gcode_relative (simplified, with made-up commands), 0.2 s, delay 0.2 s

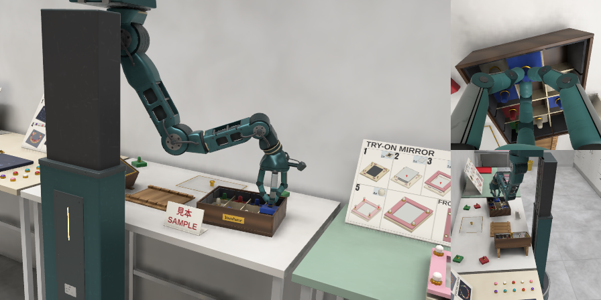R 240 -450 86, -10 -2 -99, -82 56 7, 7, tips 0 -11 152, 10 6 152, -11 6 152. Base. Camera -971 -890 538, 87 44 -23, 46 -88 6

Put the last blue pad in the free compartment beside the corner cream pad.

G91 G1 X-3.8 Y0.2 Z-9.3 A0.6 B-2.8 C0.0 S0.0
